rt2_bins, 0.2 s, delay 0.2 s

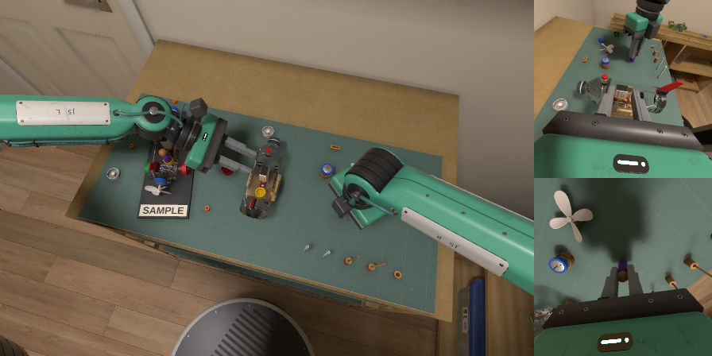R 546 36 49, 0 1 -100, -42 -91 -1, 16. L 498 265 119, 31 -82 -48, -93 -35 1, 30. Base. Camera 306 61 700, 29 24 -93, 58 -82 -3

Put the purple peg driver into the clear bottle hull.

0 120 150 143 128 128 150 255 128 154 145 128 128 128 185 128 128 128
